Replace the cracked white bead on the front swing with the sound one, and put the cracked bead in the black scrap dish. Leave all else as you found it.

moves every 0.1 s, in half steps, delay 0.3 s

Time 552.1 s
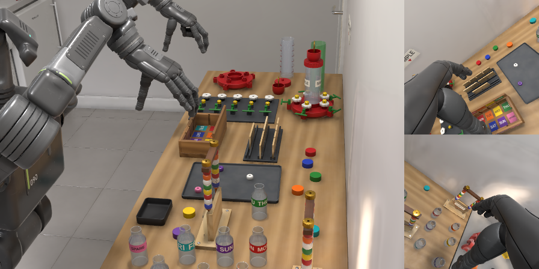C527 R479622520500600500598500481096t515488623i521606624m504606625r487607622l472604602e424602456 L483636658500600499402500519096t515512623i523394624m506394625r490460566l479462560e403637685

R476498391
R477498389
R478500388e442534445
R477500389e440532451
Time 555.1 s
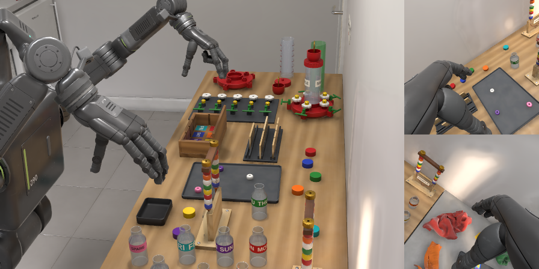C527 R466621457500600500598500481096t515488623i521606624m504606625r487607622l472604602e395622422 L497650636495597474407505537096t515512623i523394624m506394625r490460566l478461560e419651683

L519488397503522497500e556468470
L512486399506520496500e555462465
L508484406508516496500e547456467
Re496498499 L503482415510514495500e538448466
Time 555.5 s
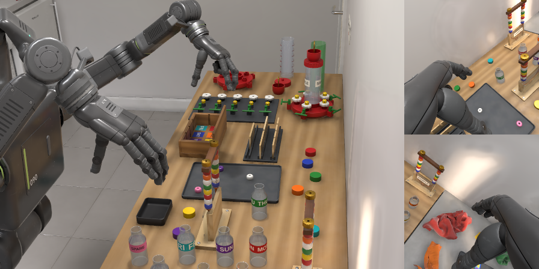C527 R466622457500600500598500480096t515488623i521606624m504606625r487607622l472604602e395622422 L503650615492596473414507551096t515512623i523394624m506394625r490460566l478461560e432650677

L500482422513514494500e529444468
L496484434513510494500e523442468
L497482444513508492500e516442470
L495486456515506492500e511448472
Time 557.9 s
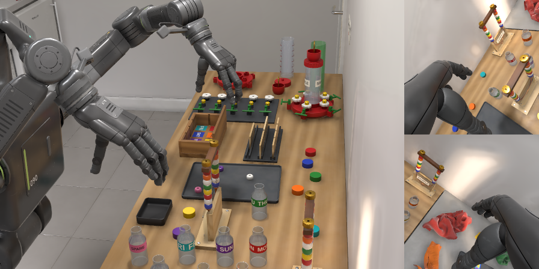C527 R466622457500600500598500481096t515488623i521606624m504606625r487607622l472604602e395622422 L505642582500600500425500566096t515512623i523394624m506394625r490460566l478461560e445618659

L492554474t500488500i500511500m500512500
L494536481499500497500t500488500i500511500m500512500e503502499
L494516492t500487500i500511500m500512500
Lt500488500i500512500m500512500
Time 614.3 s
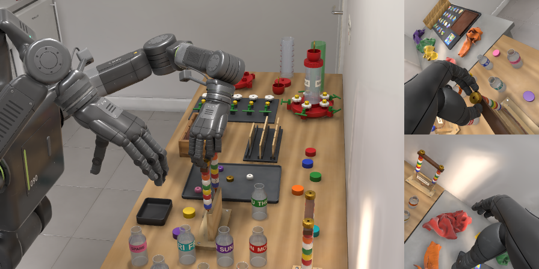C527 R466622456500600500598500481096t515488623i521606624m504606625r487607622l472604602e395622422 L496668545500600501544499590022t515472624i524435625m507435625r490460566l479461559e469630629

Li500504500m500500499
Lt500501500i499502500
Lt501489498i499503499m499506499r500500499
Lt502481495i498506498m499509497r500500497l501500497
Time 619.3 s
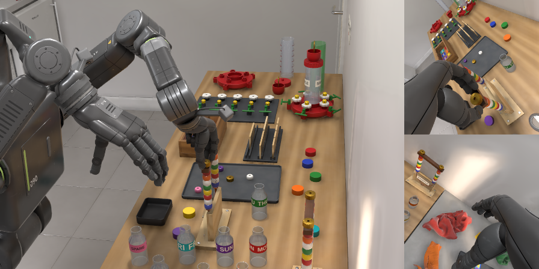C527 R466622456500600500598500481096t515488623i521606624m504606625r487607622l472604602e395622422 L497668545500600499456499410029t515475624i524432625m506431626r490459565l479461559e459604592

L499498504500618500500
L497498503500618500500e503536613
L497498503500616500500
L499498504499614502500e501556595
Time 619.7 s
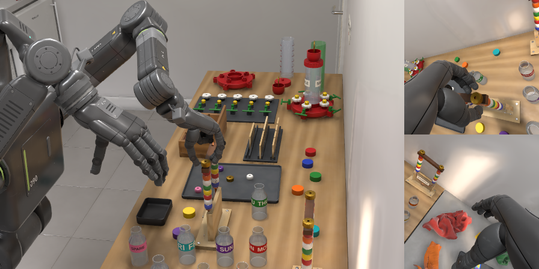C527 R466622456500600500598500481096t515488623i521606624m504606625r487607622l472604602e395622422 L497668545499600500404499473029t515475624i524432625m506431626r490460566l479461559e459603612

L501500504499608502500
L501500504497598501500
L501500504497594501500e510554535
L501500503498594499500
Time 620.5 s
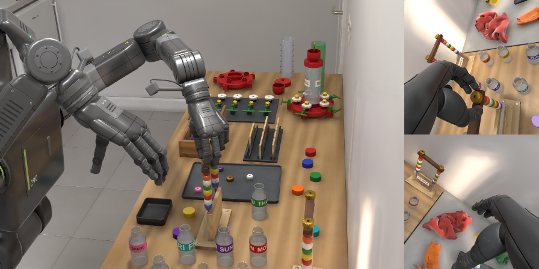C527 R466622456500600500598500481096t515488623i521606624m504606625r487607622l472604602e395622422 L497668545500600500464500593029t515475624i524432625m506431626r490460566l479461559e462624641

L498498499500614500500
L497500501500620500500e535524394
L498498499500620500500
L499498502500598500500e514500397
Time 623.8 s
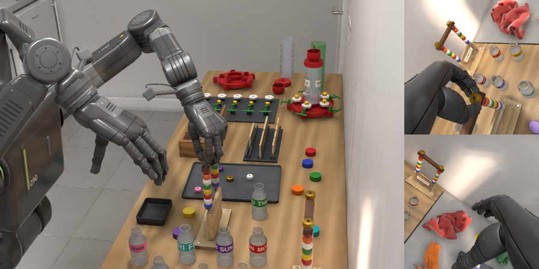C527 R466622456500600500598500481096t515488623i521606624m504606625r487607622l472604602e395622422 L497668545499600501432499573014t515468624i523440625m506439625r490458556l478458551e459616639

L498498499500386500500
L500498500501380498500e490456381
L498498499500382500500
L497498501500382500500
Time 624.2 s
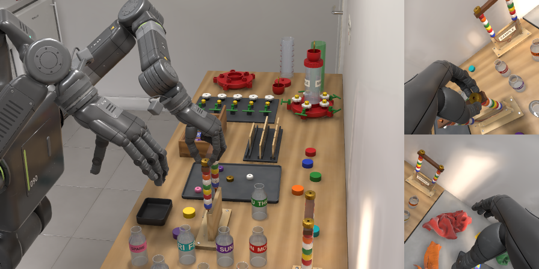C527 R466622456500600500598500481096t515488623i521606624m504606625r487607622l472604602e395622422 L497668545499600500402499520014t515468624i523440625m506439625r490458556l478458551e456603626

L497498501500380500500
L499498502500380500500
L497498501500382500500
L497498501498382499500e523550436
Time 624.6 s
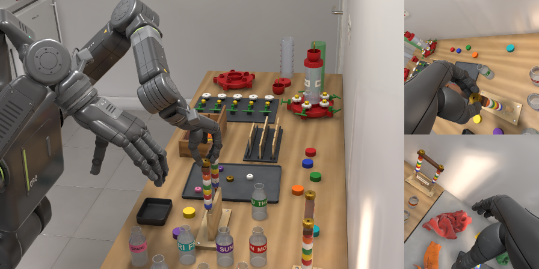C527 R466622456500600500598500480096t515488623i521606624m504606625r487607622l472604602e395622422 L497668545500600500427500432014t515468624i523440625m506439625r490458556l478458551e455598603

L497498501498382499500
L499498502500406500500e508532456
L499496502500452500500
hold
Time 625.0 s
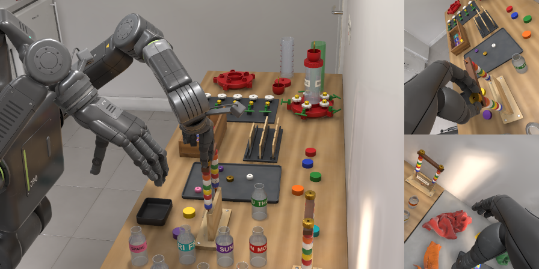C527 R466622456500600500598500480096t515488623i521606624m504606625r487607622l472604602e395622422 L497668545500600499501499400014t515468624i523440625m506439625r490458556l478458551e459605587

hold
hold
Lt501489496i499506498m500507497r500499500
Lt500496499i500502499m500502499
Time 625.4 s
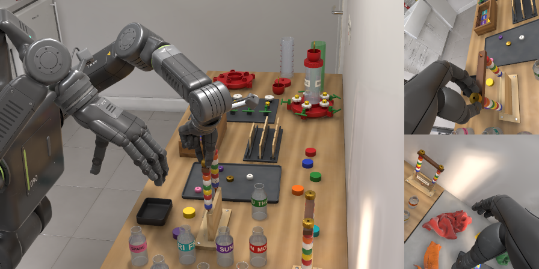C527 R466622456500600500598500481096t515488623i521606624m504606625r487607622l472604602e395622422 L497668544500600500533500405014t515468624i523440625m506439625r490458556l478458551e460609582

Lt500501500i500499500m500499500r500501500
Lt500501500i500499500r500501500
Lt500502500i500498500m500498500
Lt500502500i500498500m500498500
Lt500505500i500494500m500494500r500500501l500501501
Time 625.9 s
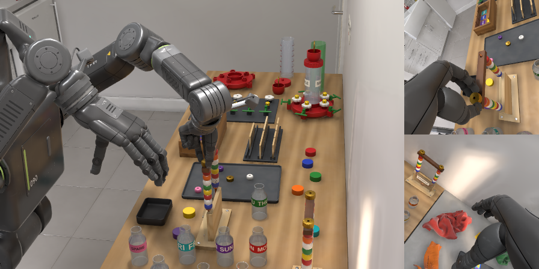C527 R466622456500600500598500481096t515488623i521606624m504606625r487607622l472604602e395622422 L497668544501600499532499405018t515470624i524438625m507437626r490458556l478458551e460609582

Lt500503500r500501504l501503503
Lt500502500r500499505l500501504
Lt500501500r500501506l501502504
L497498503500506500500l501501505
L497500503500546500500r500501504e505498523
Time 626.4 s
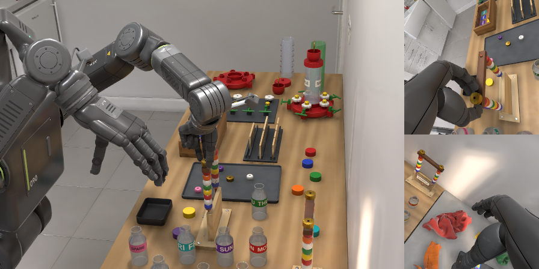C527 R466622456500600500598500481096t515488623i521606624m504606625r487607622l472604602e395622422 L497668544501600499532499405027t515474624i524432625m507432626r490459558l478460553e460609582

L499498504500588500500r500500502
L499498504500612500500r500500502l500500502
L497496503500618500500
L495498503500618500500r500500501
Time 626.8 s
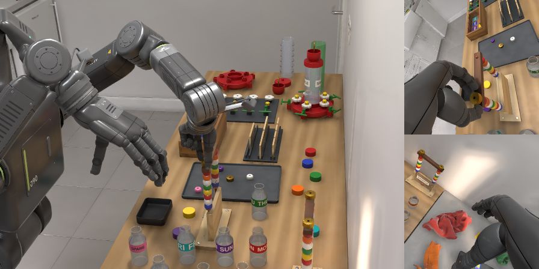C527 R466622456500600500598500480096t515488623i521606624m504606625r487607622l472604602e395622422 L497668544500600499512499401029t515475624i524432625m507431626r490460564l479461558e460608584

L497498503500620500500
L499498504500618500500
L499498504500618500500
L497498503500616500500
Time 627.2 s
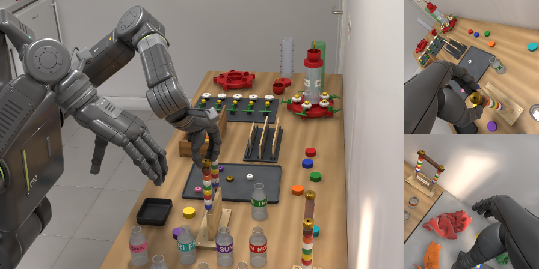C527 R466622456500600500598500481096t515488623i521606624m504606625r487607622l472604602e395622422 L497668545500600499435499424029t515475624i524432625m507431626r490460566l479461560e459603597

L497498503500618500500e501538612
L499498504499616502500
L499498504499614502500
L499500504499606502500e506564571
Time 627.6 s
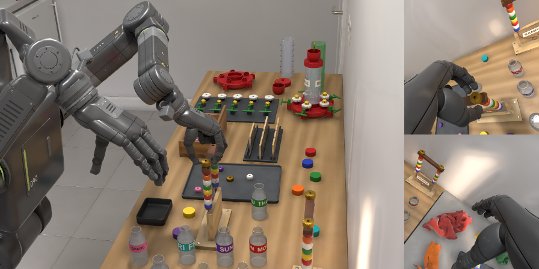C527 R466622456500600500598500481096t515488623i521606624m504606625r487607622l472604602e395622422 L497668545499600500400499497029t515475624i524432625m507431626r490460566l479461560e460606619

L501500504498598499500
L501500503497594501500e510550528
L499500502499592502500
L499498502500592500500
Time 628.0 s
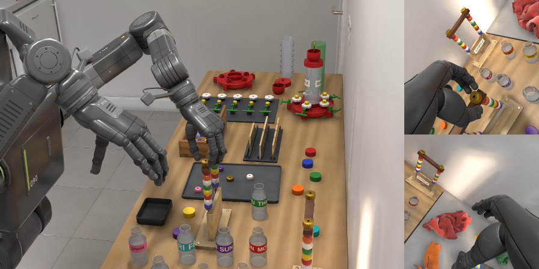C527 R467622456500600500598500480096t515488623i521606624m504606625r487607622l472604602e395622422 L496668545499600501426499568029t515475624i524432625m507431626r490460566l479461560e461617637

L499500502500598500500e530550474
L499498502500604500500
L499498502500610500500
L497500501500614500500e535528412
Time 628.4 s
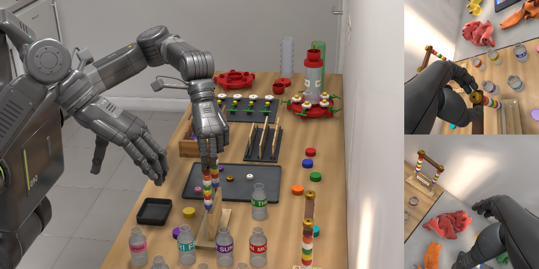C527 R466622456500600500598500480096t515488623i521606624m504606625r487607622l472604602e395622422 L497668545499600501483499599029t515475624i524432625m507431626r490460566l479461560e464628640

L498500499498618499500
L498498499500620500500
L498498499500592500500
L497498501501546498500
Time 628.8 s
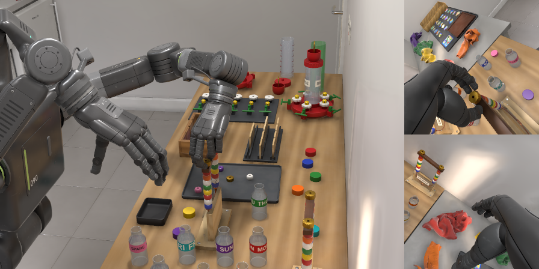C527 R467622456500600500598500481096t515488623i521606624m504606625r487607622l472604602e395622422 L497668545500600501556499583029t515475624i524432625m507431626r490460566l479461560e471636627

hold
hold
hold
Lt500498500i500503500m500504499
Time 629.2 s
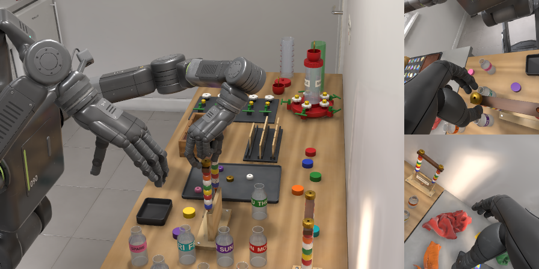C527 R467622456500600500598500480096t515488623i521606624m504606625r487607622l472604602e395622422 L497668545500600500590500544029t515475624i524432625m507431626r490460566l479461560e474637610

L500498500t500496500i500505500m500506499
Lm500505500
Lt500496500i500505500m500504500
L499496504t500497500i500505500m500504500
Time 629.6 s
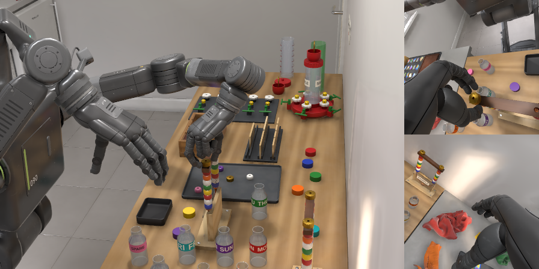C527 R466622456500600500598500481096t515488623i521606624m504606625r487607622l472604602e395622422 L497668545501600500590499544028t515475624i524432625m507432625r490460566l479461560e474637610

Lt500497500i500505500m500505500
Lt500501500i500501500m500501500
Lt501494499i499502499m499502499r500500499l500500499
Lt501486496i499505498m499505497r500500497l501500497
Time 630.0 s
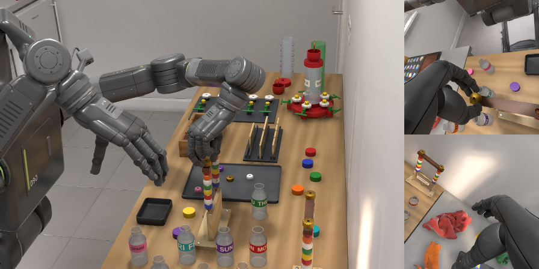C527 R466622456500600500598500480096t515488623i521606624m504606625r487607622l472604602e395622422 L497668545501600500590499544018t515471624i524438625m507437625r490460566l479461560e474637610

Lt502482494i499507497m499507496
L499498502500490500500t501487496i499506498m500506497r500500497l501499497e500496506
L499498504500450500500t500490497r500500497l501499497e493492553
L497498503500408500500m500507498
L498496506500384500500t500489497r500500497l500500498
L498498506498380499500t501487496i499507498m500508497l500500498e470482606
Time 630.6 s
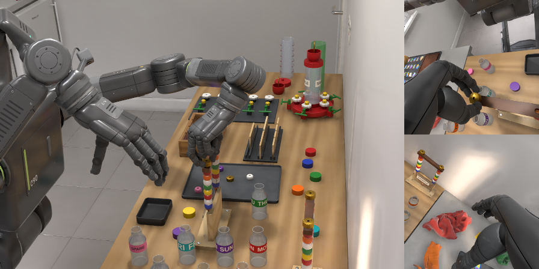C527 R467622456500600500598500481096t515488623i521606624m504606625r487607622l472604602e395622422 L497668545501600500590499544014t516468624i524440625m506438625r490460563l479461557e474637610

L499498504498380499500t502485496i499508498m500509497r500499497l500500498
L497498501498384499500m500509496l500499498e454444576
L497498501498392499500
L496498501498400499500r499499499e460428525
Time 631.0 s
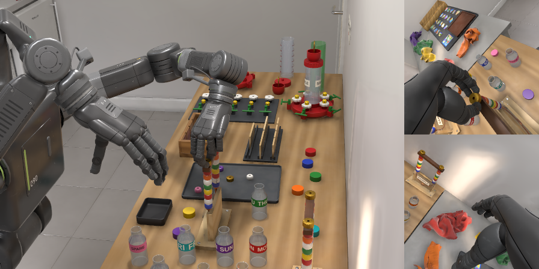C527 R466622457500600500598500481096t515488623i521606624m504606625r487607622l472604602e395622422 L497668545500600502538498593014t514468624i524440625m506438625r490460559l479460554e470635630

L496500501498406499500
L497498501500408500500t503484495r500499499l500499499
L499498502500406500500
L497498501500404500500e482430446
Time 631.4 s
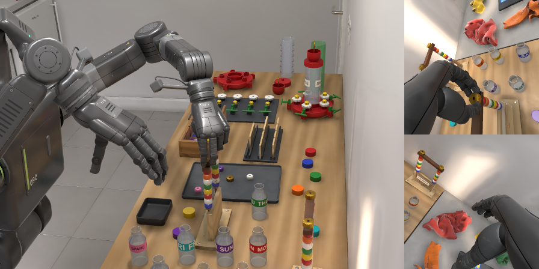C527 R466621456500600500598500481096t515488623i521606624m504606625r487607622l472604602e395622422 L497668545499600501471499596014t514469624i524441625m506439625r490459557l479459552e462623640

L497498501500396500500
L498498499500388500500e487434403
L498498499501382498500
L498498499501380498500e491460379
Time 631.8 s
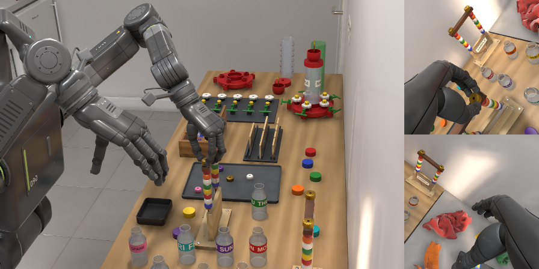C527 R466622456500600500598500481096t515488623i521606624m504606625r487607622l472604602e395622422 L497668545499600500414499551014t514468624i524441625m506439625r490458556l478458551e457609634

L498500499500380500500
L500498500500380500500
L497498501500380500500
L497498501500382500500
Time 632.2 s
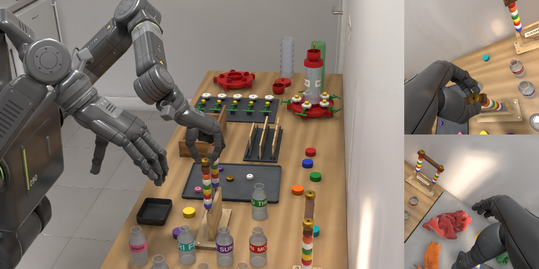C527 R466622456500600500598500481096t515488623i521606624m504606625r487607622l472604602e395622422 L497668545500600500403500474014t514468624i524441625m506439625r490458556l478458551e455598614

L497498501498384499500
L499498502498382499500e526554441
L499498502500384500500e518548445
L499498502500416500500e504526457
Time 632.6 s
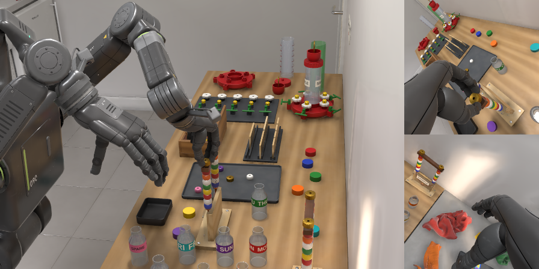C527 R467622456500600500598500481096t515488623i521606624m504606625r487607622l472604602e395622422 L497668545500600500455500411014t514468624i524441625m506439625r490458556l478458551e457601593

L497498501500460500500t504484495i498507497r499499499
hold
hold
Lt502487496i498506498m499507497
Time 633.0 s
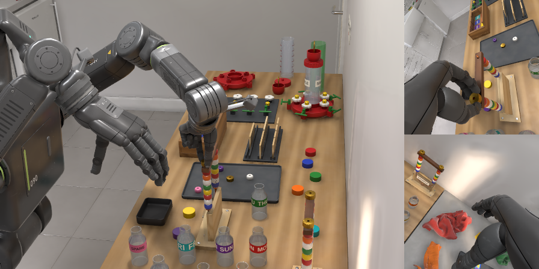C527 R467622456500600500598500481096t515488623i521606624m504606625r487607622l472604602e395622422 L497668545500600500529500404014t514468624i524441625m506439625r490458556l478458551e460608582

Lt501493498i499503499m500504499
Lt500498500i500501500m500501500
Lt500501500i501500500m500499500
Lt500501500i500499500m500499500
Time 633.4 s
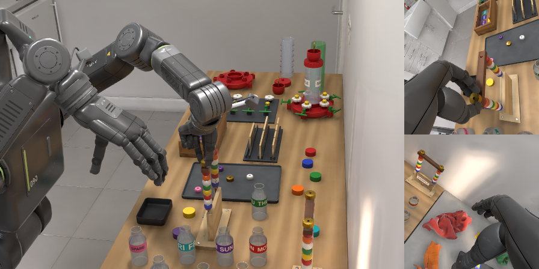C527 R466622456500600500598500481096t515488623i521606624m504606625r487607622l472604602e395622422 L497668545500600500532500405014t516469624i524441625m506439625r490457556l478458551e460609582

Lt500501500i500498500m500498500
Lt500502500i500497500m500497500
Lt500505500i500493500m500495500r500501502l500501501
Lr501503503l501503503
Lt500502500m500497500r500502506l501502505
Lr500501504
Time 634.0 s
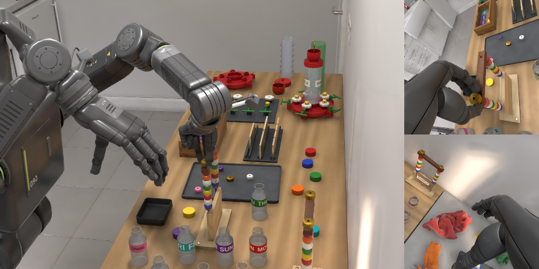C527 R466622456500600500598500481096t515488623i521606624m504606625r487607622l472604602e395622422 L497668544500600500532500405020t515471624i524438625m506436626r490457556l478458551e460609582

L499498504500514500500l500500502
L499498504500554500500r500499504l500499503e505494529
L497496503500594500500
L497496503498616499500r500500502
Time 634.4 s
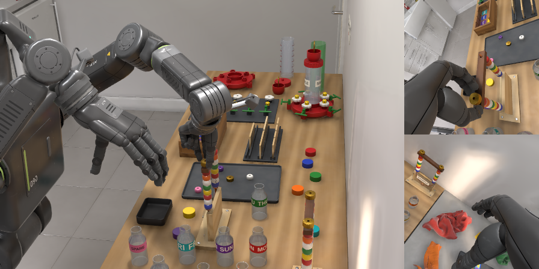C527 R466622456500600500598500481096t515488623i521606624m504606625r487607622l472604602e395622422 L497668544500600500532500405028t515475624i524432625m506431626r490460561l479461555e460609582

L497498503498618499500r500500502l500500501
L497498503500618500500r500501501
L497498501501616498500
L499498502500618500500l501501501
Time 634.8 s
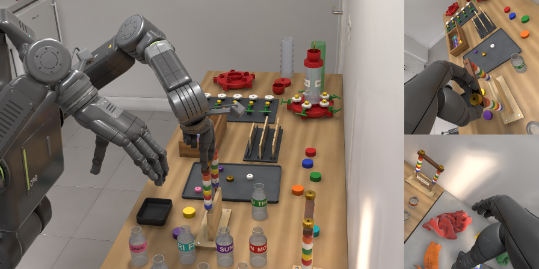C527 R466622456500600500598500481096t515488623i521606624m504606625r487607622l472604602e395622422 L497668545500600499478499403028t515475624i524432625m506431626r490459565l478460558e460605590

L499498504500618500500
L496498505500618500500e501528614
L496498505500616500500
L499498504500616500500e500550603
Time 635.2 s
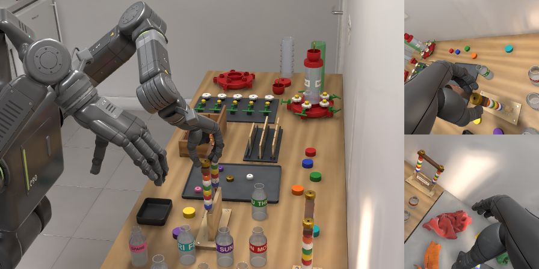C527 R466622456500600500598500481096t515488623i521606624m504606625r487607622l472604602e395622422 L497668544500600499418499442028t515475624i524432625m506431626r490460566l478460559e460603609

L501498504499612502500
L499500504497604501500
L501500503497596501500
L501500503499592502500e512548523
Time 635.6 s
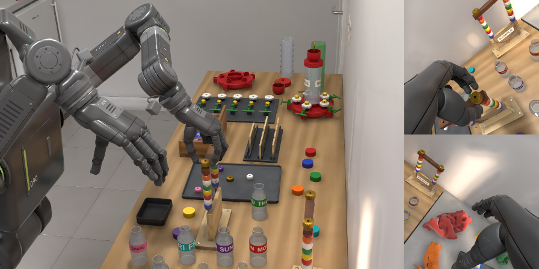C527 R466622456500600500598500481096t515488623i521606624m504606625r487607622l472604602e395622422 L496668545499600501402499522028t515475624i524432625m506431626r490460566l479461559e460611631

L501498503499592502500
L499498502500592500500
L499500502500598500500
L499500502500606500500e537542445
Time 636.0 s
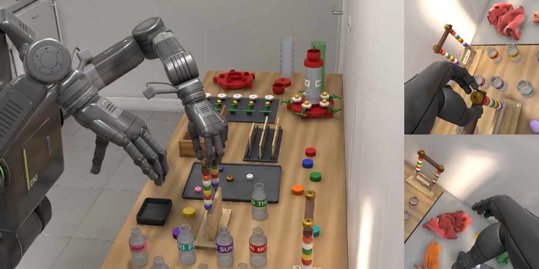C527 R467622456500600500598500480096t515488623i521606624m504606625r487607622l472604602e395622422 L497668545499600501448499585028t515475624i524432625m506431626r490460566l479461559e462622640

L499500502500614500500
L498498499498618499500
L498498499498618499500e529514392
L498498499500616500500
